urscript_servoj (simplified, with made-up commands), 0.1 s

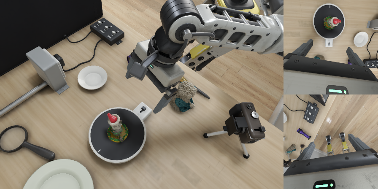R joints 121 8 -96 75 -60 96 -113, 431 13 346, 0 0 -100, 0 -100 0, 110. L joints 46 83 -33 82 80 -89 29, 421 575 195, 22 8 -97, 55 -83 6, 110. Torso joints 346. Camera 474 828 604, -10 -51 -86, -100 6 8
right: servoj([2.1183, 0.1395, -1.6801, 1.3145, -1.0399, 1.6802, -1.9675])
right: rq_move(0)
left: servoj([0.8041, 1.4495, -0.5790, 1.4240, 1.3938, -1.5522, 0.5068])
left: rq_move(0)
set_torso([0.346])

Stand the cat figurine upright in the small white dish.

right: servoj([2.1200, 0.1386, -1.6790, 1.3115, -1.0380, 1.6835, -1.9685])
left: servoj([0.9983, 1.3354, -0.7841, 1.2941, 1.2431, -1.4920, 0.5939])
set_torso([0.345])
